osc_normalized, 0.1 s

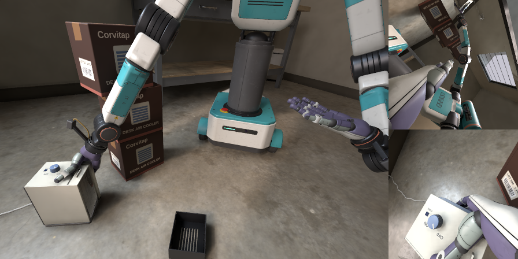R 593 -520 127, 80 -24 -55, -59 -49 -64, 93, tips 22 -22 116, 21 111 115, 4 115 118, -12 115 114, -28 109 93. L 419 187 457, 4 -35 94, 33 89 32, 27, tips 56 -104 74, 27 -141 92, 5 -150 97, -17 -142 92, -40 -121 80. Camera 919 -44 575, -85 -19 -49, -24 97 5

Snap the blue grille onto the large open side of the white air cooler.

[0.039, 0.008, -0.010, 0.023, -0.056, 0.008, -1.00, 0.010, -0.005, -0.001, 0.000, 0.000, 0.000, 0.000, 0.000, 0.000, -0.004, 0.006, -0.003, 0.000, 0.000, 0.000, 0.000, 0.000, 0.000, 0.000, 0.000, 0.000, 0.43, 0.000, 0.000, 0.000, 0.000, 0.000, 0.000, 0.000, 0.000, 0.000, 0.000, 0.000, 0.000, 0.000, 0.000, 0.000]
